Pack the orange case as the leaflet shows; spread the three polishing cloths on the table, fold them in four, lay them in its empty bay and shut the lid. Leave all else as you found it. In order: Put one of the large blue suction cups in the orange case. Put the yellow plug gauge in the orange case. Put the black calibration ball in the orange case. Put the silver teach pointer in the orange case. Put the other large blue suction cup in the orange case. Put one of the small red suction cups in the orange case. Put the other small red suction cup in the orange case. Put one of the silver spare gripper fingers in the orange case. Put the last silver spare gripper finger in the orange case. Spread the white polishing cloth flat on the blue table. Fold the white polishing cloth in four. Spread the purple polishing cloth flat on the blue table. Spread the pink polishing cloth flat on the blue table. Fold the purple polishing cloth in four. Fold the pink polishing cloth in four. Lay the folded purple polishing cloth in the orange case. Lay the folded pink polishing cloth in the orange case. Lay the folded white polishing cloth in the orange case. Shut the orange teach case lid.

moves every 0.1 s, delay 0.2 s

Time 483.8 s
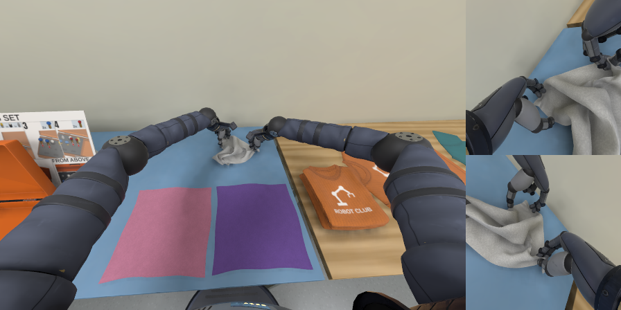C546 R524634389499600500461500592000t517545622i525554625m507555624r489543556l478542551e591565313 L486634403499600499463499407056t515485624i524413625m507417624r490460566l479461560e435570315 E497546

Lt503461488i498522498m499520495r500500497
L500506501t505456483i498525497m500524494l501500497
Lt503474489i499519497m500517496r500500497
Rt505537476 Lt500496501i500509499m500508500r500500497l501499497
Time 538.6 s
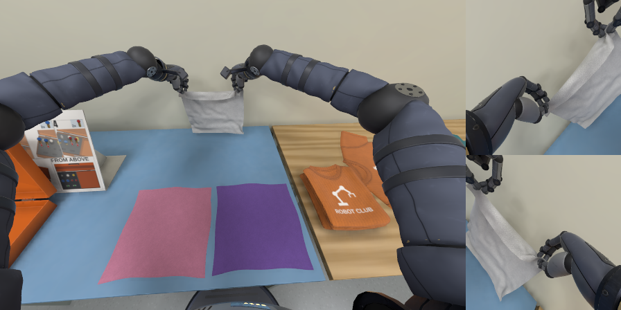C546 R503572413497593536463465586000t516544622i523558625m506556624r490543556l478542551e572542319 L446572409497593536474534410000t516455621i523442624m506443623r490457556l478458551e399538301 E497546

Re499496499
L500500499
hold
hold
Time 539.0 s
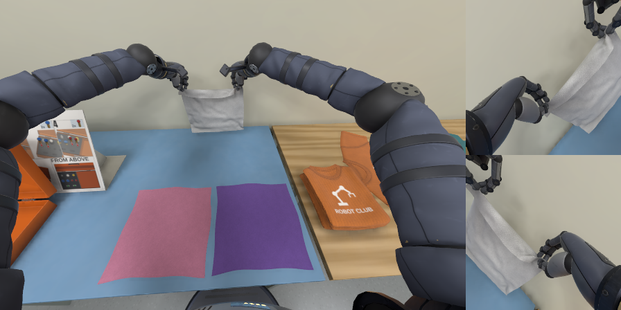C546 R502570414497593538463464586000t516544622i523558625m506556624r490543556l478542551e571541319 L445571411497593537474535410000t516455621i523442624m506443623r490457556l478458551e399538302 E497546

hold
L500500500
hold
hold
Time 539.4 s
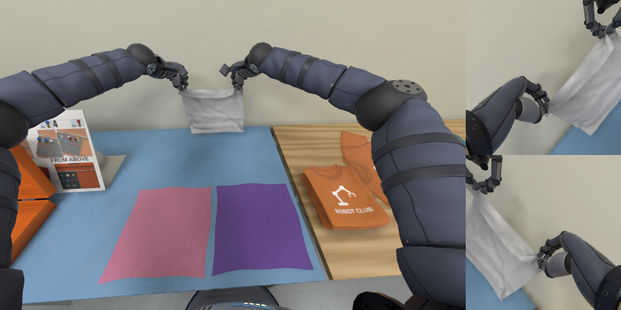C546 R502570414497593538464464586000t516544622i523558625m506556624r490543556l478542551e570541319 L445570411497593538474535410000t516455621i523442624m506443623r490457556l478458551e399538302 E497546

hold
hold
hold
hold
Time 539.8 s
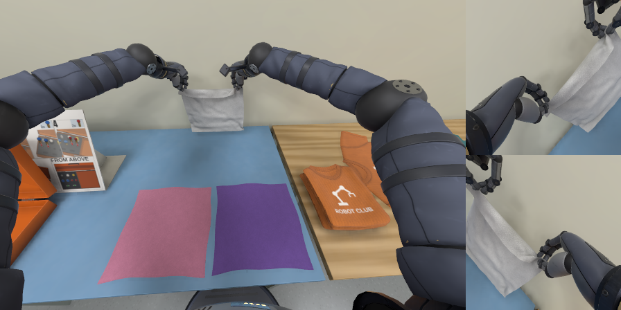C546 R502570414497593538463464586000t516544622i523558625m506556624r490543556l478542551e571541319 L445570411497593538474535410000t516455621i523442624m506443623r490457556l478458551e399538302 E497546

hold
hold
hold
hold
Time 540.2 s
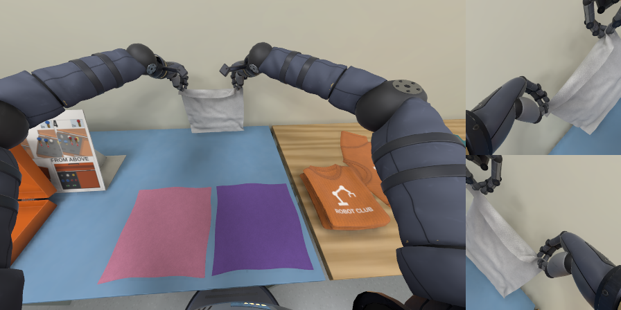C546 R502570414497593538464464586000t516544622i523558625m506556624r490543556l478542551e571541319 L445570411497593537474535410000t516455621i523442624m506443623r490457556l478458551e399538302 E497546

hold
hold
hold
hold
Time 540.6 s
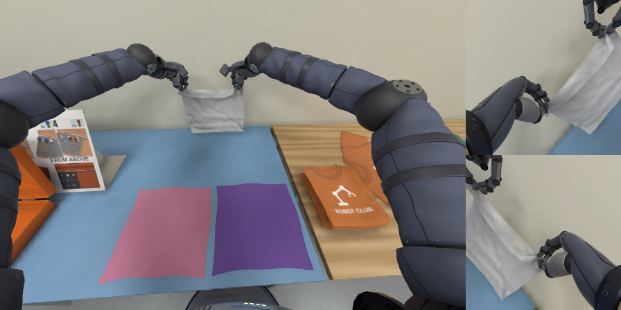C546 R502570414497593538464464586000t516544622i523558625m506556624r490543556l478542551e571541319 L445570411497593537474535410000t516455621i523442624m506443623r490457556l478458551e399538302 E497546

hold
hold
hold
hold
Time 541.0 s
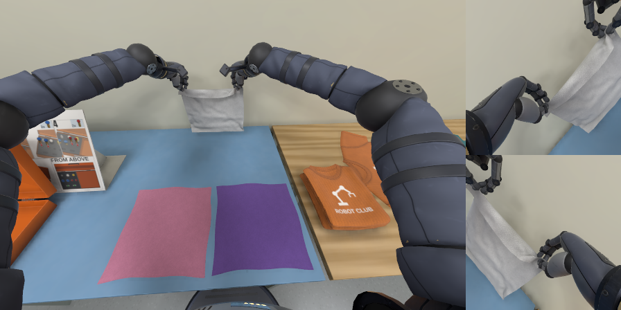C546 R502570414497593538464464586000t516544622i523558625m506556624r490543556l478542551e571541319 L445570411497593537474535410000t516455621i523442624m506443623r490457556l478458551e399538302 E497546

hold
hold
R500500501 L500500501
R500502509503499500500 L499502509503500501500
R500505517505499500500 L499505518505500501500
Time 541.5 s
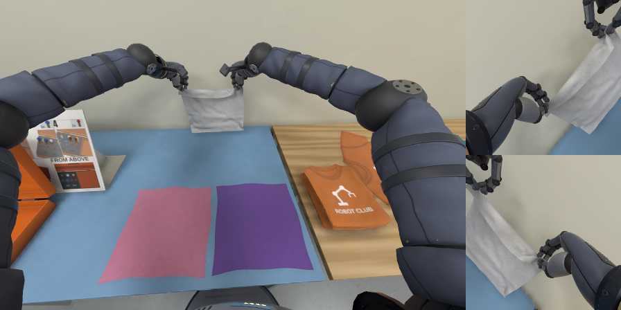C546 R502570414497593538464464586000t516544622i523558625m506556624r490543556l478542551e571541319 L445570411497593537474535410000t516455621i523442624m506443623r490457556l478458551e399538302 E497546

R499510521506500500500 L499510523507500501500
R499515518507500501500 L499514519507500501500e508509506
R500519496 L500519496
R503522472 L502522472502500500500
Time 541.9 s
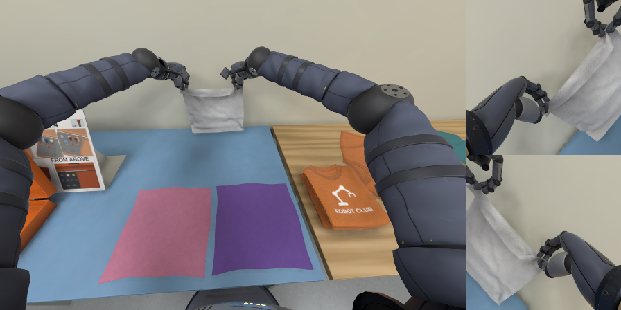C546 R502572420496590543463459583000t516544622i523558625m506556624r490543556l478542551e567544320 L445572417496590543473541413000t516455621i523442624m506443623r490457556l478458551e403541304 E497546

R504521459 L503522458m500502499
R503521458e532506491 L503520457
R503522464 L503521465
R502521472 L502521473
